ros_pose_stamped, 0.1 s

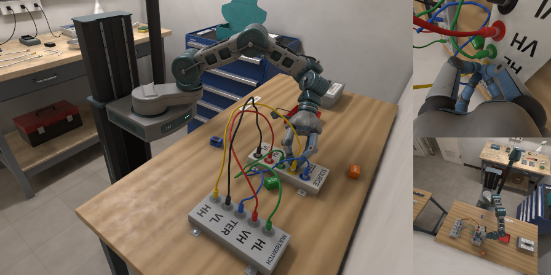R 661 50 61, 21 -71 -67, 54 65 -53, 6, tips 0 -15 154, 6 0 157, 0 10 157, -15 0 154. Base. Camera 817 -604 583, -49 64 -58, 78 62 2
pose: {position: {x: 0.6614, y: 0.0503, z: 0.0612}, orientation: {x: 0.225, y: 0.885, z: -0.350, w: 0.208}}
gripper: {position: 0.0059}
thumb: {thumb_x: 0.0000, thumb_y: -0.0153, thumb_z: 0.1540}
index: {index_x: 0.0062, index_y: 0.0000, index_z: 0.1567}
middle: {middle_x: 0.0000, middle_y: 0.0095, middle_z: 0.1574}
ring: {ring_x: -0.0151, ring_y: 0.0000, ring_z: 0.1542}
base: {forward: 0.0000, left: 0.0000, turn_left: 0.000}

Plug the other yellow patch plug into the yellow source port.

pose: {position: {x: 0.6614, y: 0.0505, z: 0.0531}, orientation: {x: 0.224, y: 0.886, z: -0.349, w: 0.208}}
gripper: {position: 0.0000}
thumb: {thumb_x: 0.0000, thumb_y: 0.0077, thumb_z: 0.1390}
index: {index_x: -0.0338, index_y: 0.0000, index_z: 0.1197}
middle: {middle_x: 0.0000, middle_y: -0.0315, middle_z: 0.1204}
ring: {ring_x: 0.0209, ring_y: 0.0000, ring_z: 0.1262}
